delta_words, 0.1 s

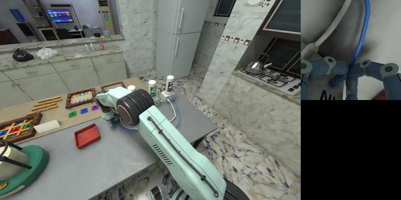R -288 646 441, 1 100 -1, -73 0 -68, 2, tips 0 -13 132, 2 3 133, -8 6 132. Base. Camera 678, 0 68 73, 100 0 0

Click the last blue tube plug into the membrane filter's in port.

R left 8 up 1 away 9 ccw 1 open 21t500523481i472482464m523485472 B500500500
